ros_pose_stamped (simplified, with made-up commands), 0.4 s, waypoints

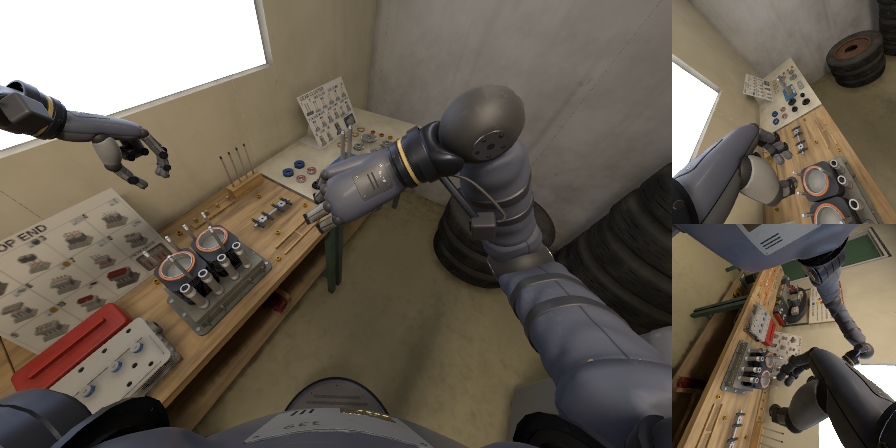R 382 13 467, 49 36 -80, -57 82 2, 34, tips 15 22 124, 24 71 126, 6 71 126, -10 40 66, -21 39 59. L 470 372 468, 0 0 -100, -91 42 0, 24, tips 15 -27 124, 24 -67 125, 6 -67 125, -10 -40 66, -22 -39 59. Base. Head 2 49. Camera 129 2 738, 65 2 -76, 3 -100 0
right_pose: {position: {x: 0.3821, y: 0.0131, z: 0.4674}, orientation: {x: -0.280, y: 0.905, z: 0.104, w: 0.302}}
right_gripper: {position: 0.0336}
right_thumb: {thumb_x: 0.0146, thumb_y: 0.0224, thumb_z: 0.1244}
right_index: {index_x: 0.0241, index_y: 0.0710, index_z: 0.1258}
right_middle: {middle_x: 0.0062, middle_y: 0.0711, middle_z: 0.1256}
right_ring: {ring_x: -0.0099, ring_y: 0.0400, ring_z: 0.0660}
right_little: {little_x: -0.0210, little_y: 0.0385, little_z: 0.0591}
left_pose: {position: {x: 0.4705, y: 0.3719, z: 0.4682}, orientation: {x: 0.540, y: -0.842, z: -0.002, w: 0.001}}
left_gripper: {position: 0.0245}
left_thumb: {thumb_x: 0.0147, thumb_y: -0.0271, thumb_z: 0.1243}
left_index: {index_x: 0.0238, index_y: -0.0665, index_z: 0.1253}
left_middle: {middle_x: 0.0062, middle_y: -0.0666, middle_z: 0.1255}
left_ring: {ring_x: -0.0096, ring_y: -0.0405, ring_z: 0.0659}
left_little: {little_x: -0.0216, little_y: -0.0394, little_z: 0.0591}
base: {forward: 0.0000, left: 0.0000, turn_left: 0.000}
head: {pan: 0.031, tilt: 0.864}

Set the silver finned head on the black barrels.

right_pose: {position: {x: 0.3802, y: 0.0142, z: 0.4683}, orientation: {x: -0.280, y: 0.905, z: 0.103, w: 0.302}}
right_gripper: {position: 0.0339}
right_thumb: {thumb_x: 0.0147, thumb_y: 0.0221, thumb_z: 0.1244}
right_index: {index_x: 0.0240, index_y: 0.0715, index_z: 0.1257}
right_middle: {middle_x: 0.0061, middle_y: 0.0715, middle_z: 0.1256}
right_ring: {ring_x: -0.0099, ring_y: 0.0400, ring_z: 0.0662}
right_little: {little_x: -0.0207, little_y: 0.0386, little_z: 0.0591}
left_pose: {position: {x: 0.4688, y: 0.3734, z: 0.4687}, orientation: {x: 0.540, y: -0.842, z: -0.001, w: 0.001}}
left_thumb: {thumb_x: 0.0149, thumb_y: -0.0275, thumb_z: 0.1244}
left_index: {index_x: 0.0238, index_y: -0.0668, index_z: 0.1255}
left_middle: {middle_x: 0.0062, middle_y: -0.0659, middle_z: 0.1255}
left_ring: {ring_x: -0.0096, ring_y: -0.0406, ring_z: 0.0659}
left_little: {little_x: -0.0214, little_y: -0.0394, little_z: 0.0591}
base: {forward: -0.0002, left: 0.0000, turn_left: 0.146}
